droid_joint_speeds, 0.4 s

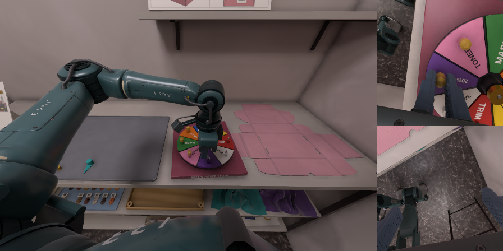R joints -6 108 18 114 -69 93 -152, 352 -398 1052, 0 0 -100, 0 -100 0, 110. L joints 99 25 -95 110 -83 86 9, 384 46 953, 0 0 -100, 97 25 0, 14. Torso joints 361. Base. Head 16 40. Camera 111 23 1298, 74 21 -64, 27 -96 0

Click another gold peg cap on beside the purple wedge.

[0.00, 0.00, 0.00, 0.00, 0.00, 0.00, 0.00, 0.00, -0.04, -0.13, -0.01, -0.11, -0.03, -0.03, 0.02, 1.00, 0.000, 0.000, 0.000, 0.000, 0.00, 0.00]
